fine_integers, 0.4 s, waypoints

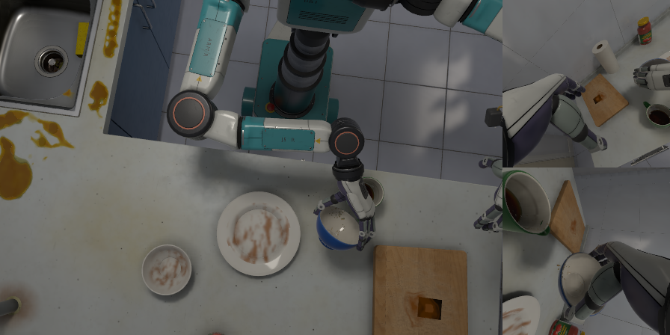R 561 99 175, 69 -32 -64, 45 89 4, 93, tips 15 -13 120, 21 109 116, 4 108 122, -12 105 119, -29 99 100. L 480 310 380, 0 0 -100, -100 0 0, 93, tips 15 10 122, 21 -103 119, 4 -105 123, -13 -106 119, -28 -102 98. Camera 614 -107 1157, -16 -1 -99, -13 99 1
56093,9921,17452,5531,22113,-2004,9310,1538,-1331,12021,2125,10866,11599,429,10774,12155,-1216,10520,11905,-2858,9901,9950,48011,30995,37962,22202,-22213,-5,9310,1502,968,12203,2123,-10341,11905,400,-10494,12290,-1253,-10560,11937,-2835,-10152,9841

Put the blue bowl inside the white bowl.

61489,1541,17283,8380,23451,-2444,9166,940,-13,12125,2025,9302,12013,417,9812,12301,-1045,9505,12167,-2859,9904,9948,48023,30986,37971,22207,-22219,-1,9310,1502,968,12204,2123,-10341,11905,400,-10494,12290,-1253,-10560,11937,-2835,-10152,9841
